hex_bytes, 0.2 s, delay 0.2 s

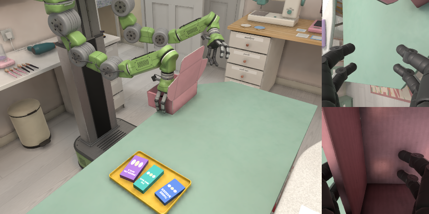R 8 697 1026, -3 100 -5, 60 6 80, 74, tips 19 -45 147, 18 44 147, -18 46 147, -18 -45 147. L 288 566 1248, 7 59 -80, -47 73 49, 65, tips 18 41 147, 18 -40 147, -18 -40 147, -18 40 146. Base. Camera 1517, -2 57 82, 100 3 0

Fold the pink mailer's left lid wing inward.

7FE8048018008008005A58008008008008157F78008008008008008008537958C473A9045207BD800800800800800800800800800800800800800800800
